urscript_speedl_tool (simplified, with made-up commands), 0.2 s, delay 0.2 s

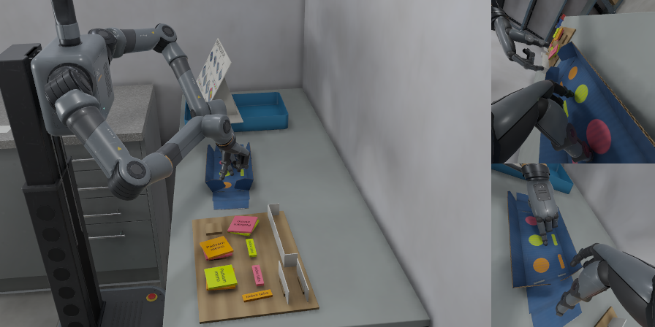R -66 816 1454, -13 99 -6, 70 13 70, 50, tips 17 0 125, 27 88 124, 6 44 75, -13 40 67. L -74 894 1657, 31 95 4, -15 1 99, 71, tips 17 12 121, 29 -108 123, 6 -44 75, -13 -40 67. Base. Camera 909, -1 47 88, 100 3 0

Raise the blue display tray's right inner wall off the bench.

right: speedl(in_tool([-0.040, -0.050, 0.027, -0.36, -0.04, -0.79]), a=5)
right: rq_move(154)
right: set_thumb([0.001, 0.034, -0.042])
right: set_index([-0.002, -0.018, -0.025])
right: set_middle([0.000, 0.000, 0.000])
right: set_ring([0.000, 0.000, 0.000])
left: speedl(in_tool([0.000, 0.000, 0.000, 0.00, 0.00, 0.00]), a=5)
left: rq_move(105)
left: set_thumb([0.000, 0.000, 0.000])
left: set_index([0.000, 0.000, 0.000])
left: set_middle([0.000, 0.000, 0.000])
left: set_ring([0.000, 0.000, 0.000])
set_base([0.000, 0.000, 0.00])
